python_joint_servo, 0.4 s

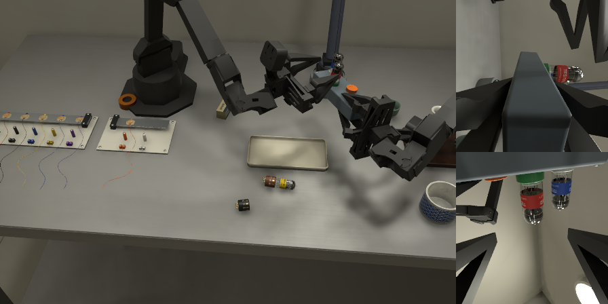R joints 42 17 114 103 87 -131, 231 -48 229, -51 85 13, -86 -52 2, 66. L joints 44 47 70 83 106 145, 259 3 161, -88 -48 2, -5 13 99, 32. Camera 1031 -169 786, -69 -8 -72, -9 100 -2
right.servo_j([0.736, 0.293, 1.992, 1.800, 1.513, -2.281])
right.gripper.move(0.066)
left.servo_j([0.773, 0.816, 1.215, 1.456, 1.844, 2.534])
left.gripper.move(0.032)

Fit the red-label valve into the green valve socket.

right.servo_j([0.648, 0.108, 1.974, 1.527, 1.388, -1.993])
left.servo_j([0.795, 0.754, 1.413, 1.583, 1.608, 2.454])
left.gripper.move(0.028)
